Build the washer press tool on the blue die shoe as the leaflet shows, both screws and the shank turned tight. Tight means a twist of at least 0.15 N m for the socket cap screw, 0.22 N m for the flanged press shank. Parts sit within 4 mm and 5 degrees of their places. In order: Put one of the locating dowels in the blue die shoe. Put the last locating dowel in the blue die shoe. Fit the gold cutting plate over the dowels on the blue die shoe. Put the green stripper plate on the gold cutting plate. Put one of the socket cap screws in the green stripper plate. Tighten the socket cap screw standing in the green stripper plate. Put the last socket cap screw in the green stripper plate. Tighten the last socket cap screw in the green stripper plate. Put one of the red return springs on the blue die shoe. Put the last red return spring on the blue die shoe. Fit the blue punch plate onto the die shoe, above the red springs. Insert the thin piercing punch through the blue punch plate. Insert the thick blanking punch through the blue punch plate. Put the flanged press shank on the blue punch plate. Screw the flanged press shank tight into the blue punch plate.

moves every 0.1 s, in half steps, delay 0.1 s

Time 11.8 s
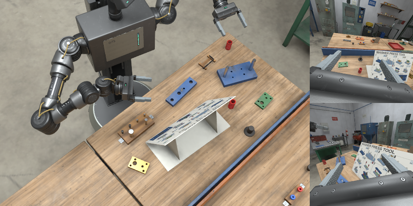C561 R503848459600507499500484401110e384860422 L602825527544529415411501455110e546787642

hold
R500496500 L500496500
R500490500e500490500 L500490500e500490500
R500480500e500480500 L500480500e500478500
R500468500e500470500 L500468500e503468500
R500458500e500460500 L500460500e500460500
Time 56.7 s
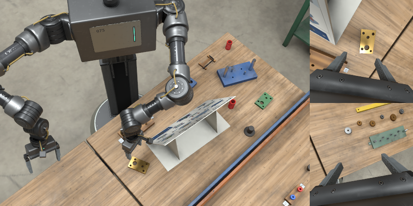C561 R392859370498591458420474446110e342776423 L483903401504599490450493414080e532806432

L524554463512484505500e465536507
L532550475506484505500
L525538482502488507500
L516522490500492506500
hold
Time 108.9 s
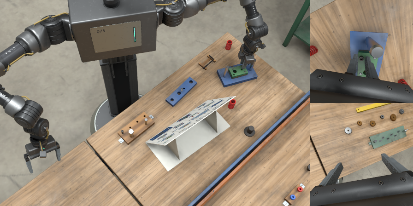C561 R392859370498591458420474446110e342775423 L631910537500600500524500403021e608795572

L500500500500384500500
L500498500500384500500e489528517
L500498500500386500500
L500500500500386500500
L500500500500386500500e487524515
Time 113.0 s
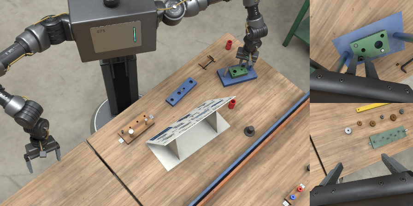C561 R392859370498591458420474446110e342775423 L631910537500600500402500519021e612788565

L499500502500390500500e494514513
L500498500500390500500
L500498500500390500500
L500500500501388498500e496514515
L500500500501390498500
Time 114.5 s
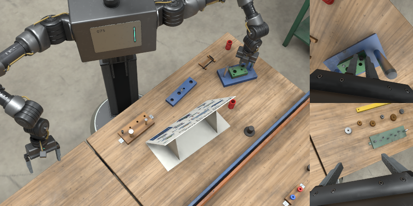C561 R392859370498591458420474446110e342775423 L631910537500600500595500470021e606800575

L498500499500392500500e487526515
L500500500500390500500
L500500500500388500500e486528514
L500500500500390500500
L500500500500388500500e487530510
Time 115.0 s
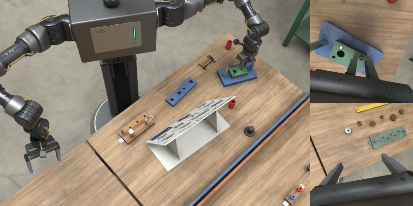C561 R392859370498591458420474446110e342776423 L631910537500600500577500564021e602807579

L500500500500390500500
L500500500500398500479e486530507
L500500500500436500500
L500500500500484500500
L500500500500542500500
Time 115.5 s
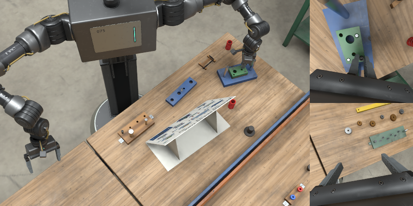C561 R392859370498591458420474446110e342775423 L631910537500600500509500600011e599814581

L500500500500586500500
L500500500500606500500e513476490
L500500500500610500500
L500500500500610500500
L500500500500610500500e514474486
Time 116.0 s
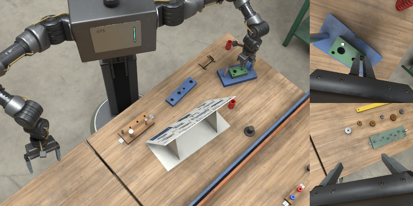C561 R392859370498591458420474446110e342776423 L631910537500600500578500562010e602808580

L500500500502608501500
L500500500501608498500
L500500500501608498500e512478486
L500500500500610500500
L500500500500612500500e510480488
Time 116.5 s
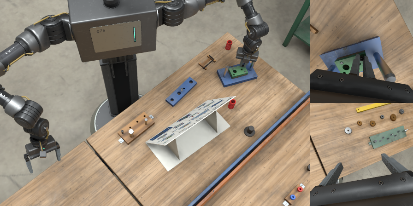C561 R392859370498591458420474446110e342775423 L631910537500600500595500469010e605801576

L500500500502610501500
L500500500502608501500
L500500500500610500500e509480484
L500500500500610500500
L500500500500610500500e509486486
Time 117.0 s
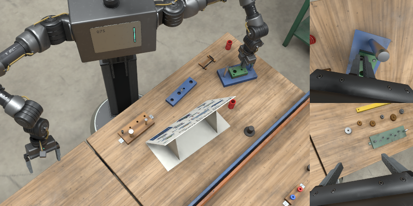C561 R392859370498591458420474446110e342776423 L631911537500600500525500403010e608795572

L500500500500610500500
L500500500500610500500
L500500500500610500500e507490485
L500500500500602500500
L500500500500566500500
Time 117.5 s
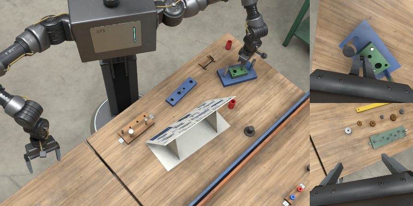C561 R392859370498591458420474446110e342776423 L631911537500600500433500426010e610791568

hold
hold
hold
L500500500500502500513
hold
hold
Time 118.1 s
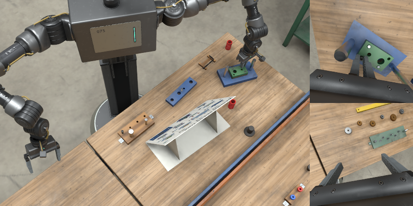C561 R392859370498591458420474446110e342776423 L631911537500600500420500440016e610790567

hold
L498486499
L497462495
L484446479
L463446453e492492512
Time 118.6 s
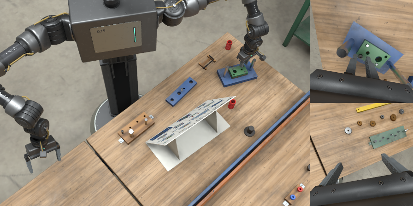C561 R393859370498591458420474446110e342776423 L631906536500600500419500441024e609789569

L445456432500500500506e502500494
L435468419e512504476
L429478416e520512461
L427486420e523518451
L424488420e526520441
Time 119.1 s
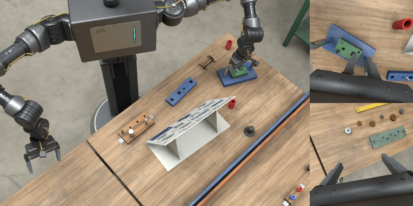C561 R392859370498591458420474446110e342775423 L615896518501600500419500441030e610788567

L423490424
L418490423
L417494425
L417496427
L415496430
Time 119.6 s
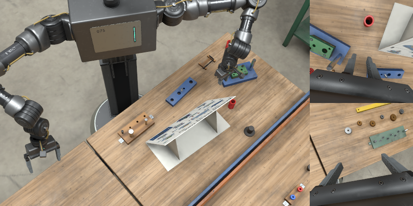C561 R392859370498591458420474446110e342775423 L594894497500600500419500441030e617794548

L415498433
L412500433
L411500435500498500500
L408500435e478520350
L407500437e461496336
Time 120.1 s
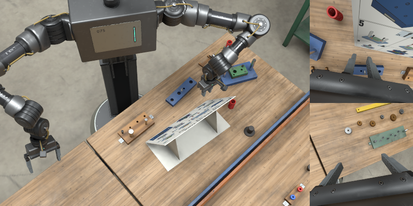C561 R392859370498591458420474446110e342775423 L571894480500600500420500440030e619803514

L410500439e447486340
L406502441e433484344
L406504444e423488359
L405504445
L403504447
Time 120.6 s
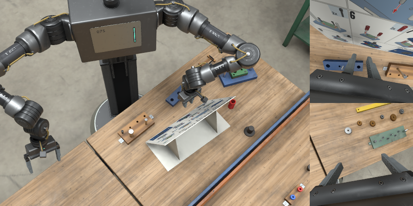C561 R392859370498591458420474446110e342776423 L547894464501600500420500440030e604801473

L401506450
L399506452e394488405
L400508454502498501500e392486417
L403508454e398498435
L399510459e402510446
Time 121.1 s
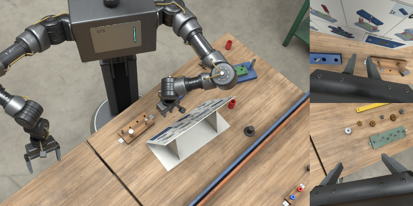C561 R392859370498591458420474446110e342775423 L521896451500600501420501439030e577800447

L397510460
L399512462
L396512465
L395514466
L394516470
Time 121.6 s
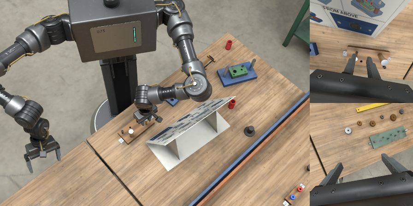C561 R392859370498591458420474446110e342776423 L493899441500600501420501439030e550804435

L397518473
L403522478e400516494
L422526484
L444526489
L468520494
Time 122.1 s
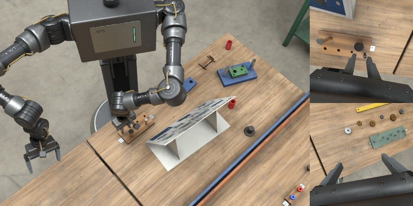C561 R392859370498591458420474446110e342775423 L469905435500600501420501439030e525809432

L488510498
hold
hold
L500500500
L500502500
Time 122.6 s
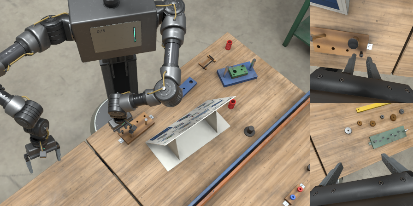C561 R392859370498591458420474446110e342775423 L466907434500600501420500439030e520811433

L499514502498500499500
L499528502
L497530503
L499524502
L502514501
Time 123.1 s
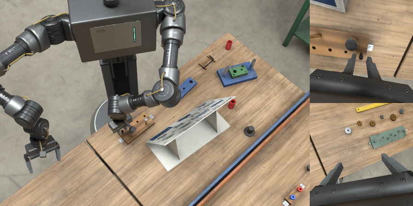C561 R392859370498591458420474446110e342775423 L466912434501600500420501439030e519814434

hold
hold
L500500500499500502470
hold
hold
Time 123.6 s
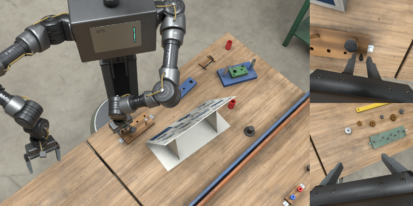C561 R392859370498591458420474446110e342775423 L466914434500600499420500439030e519816434

hold
hold
hold
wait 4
L500478500
L502456501
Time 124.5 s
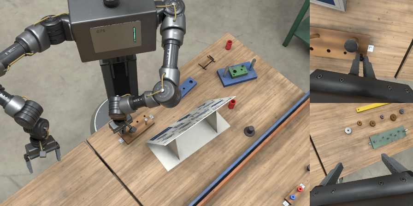C561 R392859370498591458420474446110e342775423 L466913434500600499420500439011e520816434

L512446510
L529446522501502498500
L555452531501504498500e551460493
L578462532500506500500e563442493
L593476514500506500500e579450499
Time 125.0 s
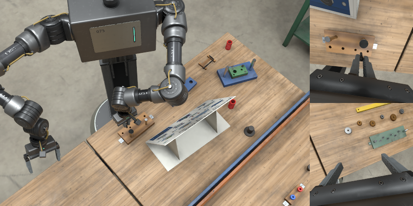C561 R392859370498591458420474446110e342775423 L474900439500600499419500441011e526807432

L594484488503506500500e587462506
L573492454503506500500e576480509
L550498432500506500500e555496510
L524500434
L510502451498502499500
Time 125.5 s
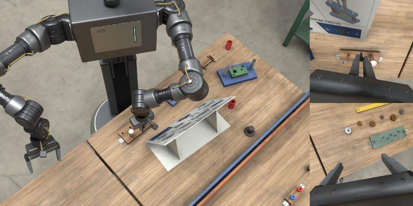C561 R393859370498591458420474446110e342776423 L493897430500600500416500445011e545799433

L502500470
hold
hold
hold
hold
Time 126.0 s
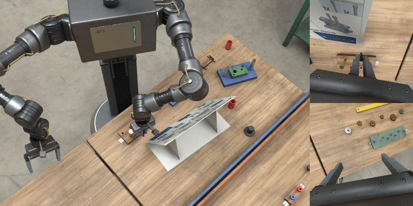C561 R392859370498591458420474446110e342776423 L494897425501600499416500446011e546799433

B498500504
B493500516
B485500534
R505496504 L503498505 B479499550
R507494507 L506496508 B474498561
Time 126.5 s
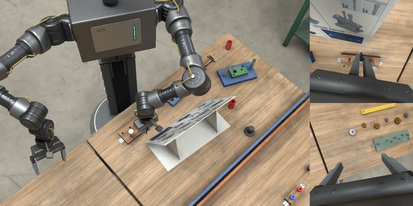C561 R401860369501591459423474441110e346776421 L499898431501600500420501441011e549799441

R508494506 B472498565
B471498564
B474499559
L496500498 B478499548
B485499533
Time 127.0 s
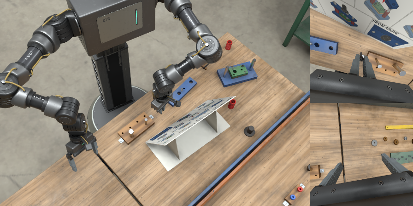C561 R437859376511591459440474425110e371776412 L516897459501600499436500423011e563799479

R498502497 L500502496 B492500517
R496502498 L500502496
hold
hold
hold
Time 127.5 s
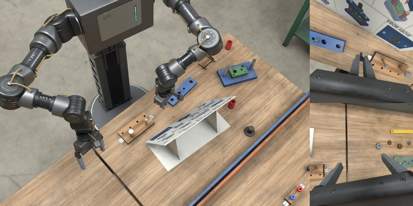C561 R442859377513591460443474422110e377776410 L519897464501600500439500420011e565799490

hold
hold
hold
hold
hold
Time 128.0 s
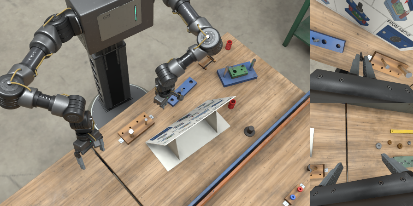C561 R442859378513591460443474422110e376776411 L519897464501600499439500420011e565799490

R500500500
L506498503
L530492508500496500500
L559486515500488500500
L580480523500478500500
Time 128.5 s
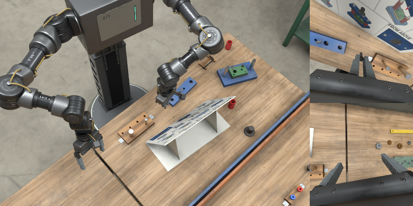C561 R442859377513591460443474422110e377776410 L522896465501600499441500419011e567798491

L596476530500470500500
L601476535500464500500
L601476539500462500500e572476574
L597478541500462500500e564476576
L597478544500460500500e560480581
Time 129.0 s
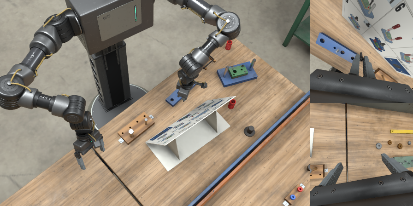C561 R442859378513591460443474422110e377776410 L548890473501600499467500405011e585793507

L594482548502460499500e556482581
L595482549502462499500
L593484550500462500500
L594486555500462500500
L593486557500462500500
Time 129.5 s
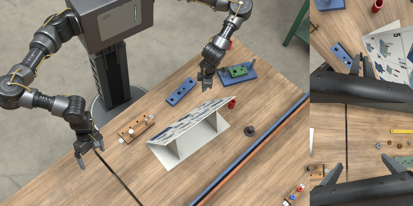C561 R442859377513591460443474422110e377776410 L573886486501600500503500400011e600789529

L589490559500462500500
L588494560500462500500
L585496564502462499500e518496584
L584500567502462499500e513496580
L583508568500460500500e510500577
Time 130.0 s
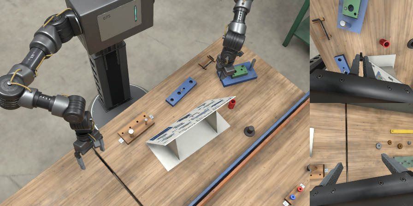C561 R442859378513591460443474422110e377776411 L596884502500600500537500407011e607788553

L576518569499462498500e506512575
L572530569499464498500e505518569
L564548567502468499500
L551558554502476499500
L528560532500486500500
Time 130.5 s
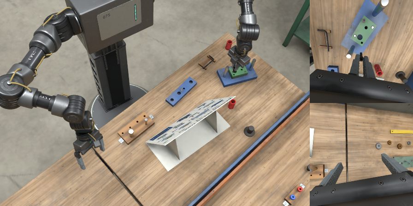C561 R442859378513591460443474422110e377775410 L615892520500600501565500424011e609791571

L511546512499494498500
L502524503499498498500
hold
hold
hold
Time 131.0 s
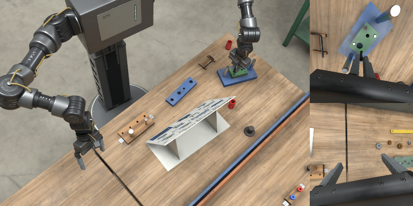C561 R442859377513591460443474422110e377775410 L617900523501600500568500427011e608796573

hold
R500500500 L502502499
L502504499
L502506499
L500508500
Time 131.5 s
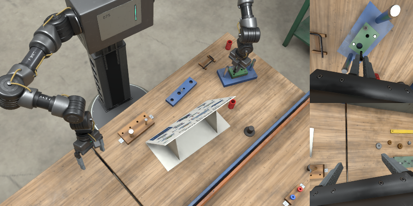C561 R442859377513591460443474422110e377775410 L618900523501600500568500427011e609796573

L500510500
L500512500
L500512500
L500512500
L500510500
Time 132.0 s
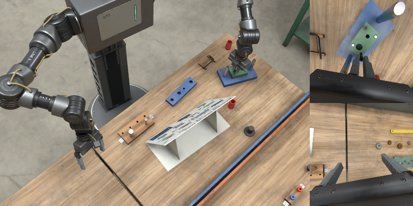C561 R442859378513591460443474422110e377775410 L618903523501600500568500427011e608798572

L500510500
L500510500
L500512500
L500512500
L498512501
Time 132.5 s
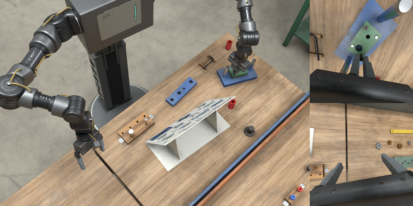C561 R442859378513591460443474422110e377775410 L618906523501600500568500427011e608799571

L498510501
L500510500
L500512500
L500512500
L500508500
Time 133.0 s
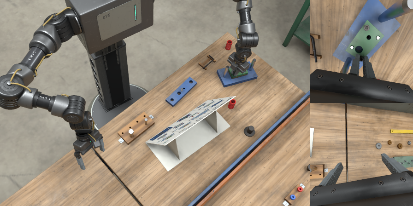C561 R442859378513591460443474422110e377775410 L618910523501600500568500427011e608801570

hold
hold
hold
L502502499500546500500
L502502499500592500500
L502500499500614500500
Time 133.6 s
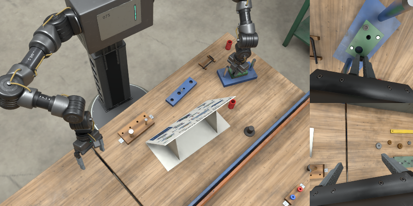C561 R442859378513591460443474422110e377775410 L618910523501600500559500419011e608801569

L502500499500616500500
L500500500500616500500e500498500
L500500500500616500500
L500500500500616500500
L500500500500616500500e500504500
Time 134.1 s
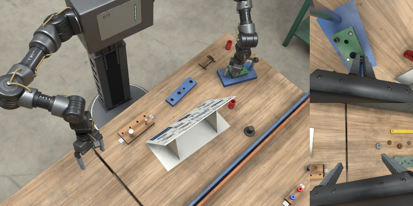C561 R442859378513591460443474422110e377775410 L618910523500600500460500408011e608800569

L500500500500616500500
L500500500500614500500e500504507
L500500500500616500500
L500500500500614500500
L500500500500614500500e499502503
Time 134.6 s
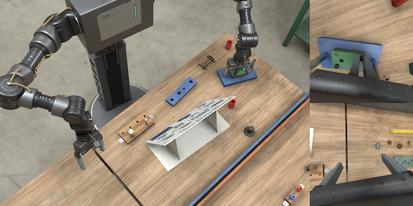C561 R442859378513591460443474422110e377775410 L618910523500600499401500489011e608800569

L500500500500616500500
L500500500500614500500
L501500502500606500510
L501500502500568500500
L500500500500518500500
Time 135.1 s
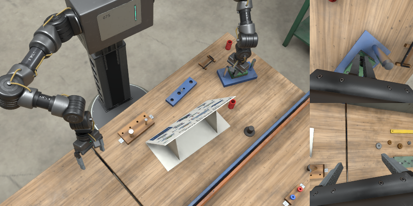C561 R442859378513591460443474422110e377775410 L617910523500600500439500579011e608800568

L500500500500460500500
L501500502502414499500
L501498502502392499500e499508505
L500498500500390500500
L499500498499388498500
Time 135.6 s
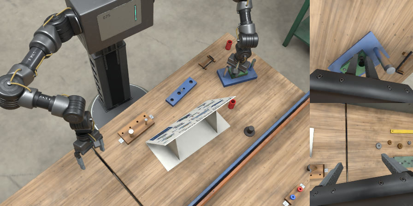C561 R442859378513591460443474422110e377775410 L618910523500600501413500549021e608801569

L498502501500390500500
L500500500500390500500
L500500500500390500500e499508503
L500500500500390500500
L502498499500388500500
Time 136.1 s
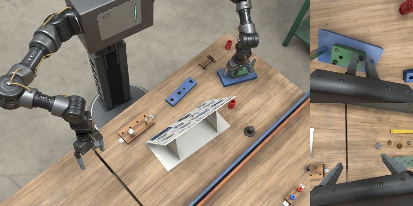C561 R442859378513591460443474422110e377775410 L618910523500600500412500453021e608804571

L501500502500388500500
L500500500500390500500
L498500501500390500500
L500500500500390500500e499506503
L500500500500390500500
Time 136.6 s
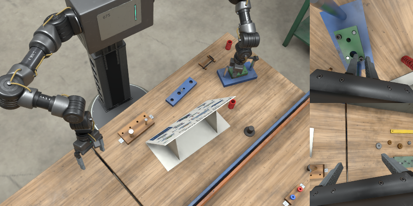C561 R442859378513591460443474422110e377775410 L618910523500600500494500400021e607807573

L499500498502390499500
L498500501502388499500
L500500500500390500500
L501500502500390500500
L500500500500390500500e499502503
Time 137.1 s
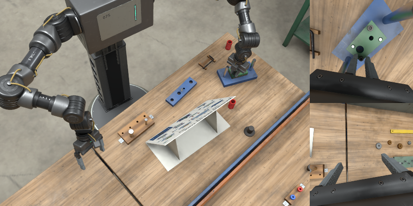C561 R442859377513591460443474422110e377775410 L618910523500600500581500441021e607810574

L498500501500388500500
L499498498500390500500
L500500500500390500500
L500500500500390500500
L500500500500390500500
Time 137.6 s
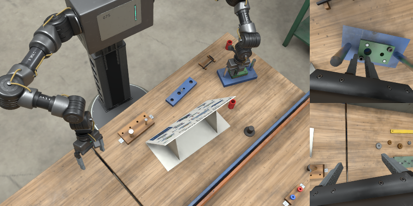C561 R442859377513591460443474422110e377775410 L618910523500600500593500537021e606812575

L500500500500396500479
L500500500500434500500
L500500500500484500500
L498500501500542500500e502488499
L498500501500586500500
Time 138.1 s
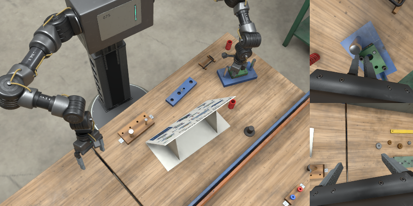C561 R442859378513591460443474422110e377775410 L618910523500600500550500587012e606814576

L498500501500608500500
L498500501500612500500
L501500502500612500500
L501500502500610500500
L501500502500610500500e504486495
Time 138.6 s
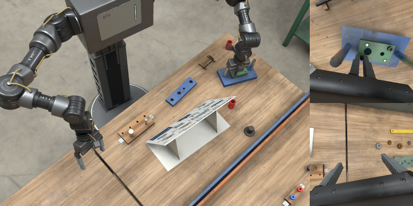C561 R442859377513591460443474422110e377775410 L618910523500600500599500515011e606812575

L501498502500612500500
L501498502500610500500
L501500502500610500500
L503498501500610500500
L503498501500612500500e502488492
